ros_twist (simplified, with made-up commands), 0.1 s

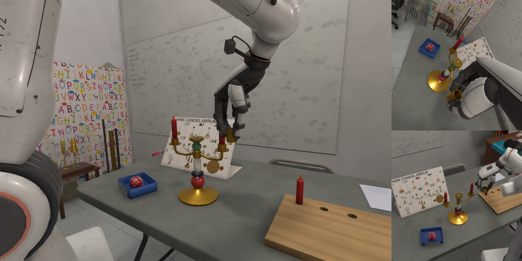R 544 99 278, 1 -1 -100, 13 99 -1, 20, tips 21 44 177, 34 85 178, 9 87 178, -14 61 80, -31 60 72. Base. Camera 127 -311 378, 57 81 -16, 81 -58 -3

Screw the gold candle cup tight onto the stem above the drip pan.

twist: {linear: {x: -0.073, y: 0.117, z: 0.083}, angular: {x: 0.04, y: 0.03, z: 1.10}}
gripper: {position: 0.006}
thumb: {thumb_x: 0.000, thumb_y: 0.000, thumb_z: 0.000}
index: {index_x: 0.000, index_y: 0.000, index_z: 0.000}
middle: {middle_x: 0.000, middle_y: 0.000, middle_z: 0.000}
ring: {ring_x: 0.000, ring_y: 0.000, ring_z: 0.000}
little: {little_x: 0.000, little_y: 0.000, little_z: 0.000}
cmd_vel: {linear: {x: 0.000, y: 0.000}, angular: {z: 0.00}}
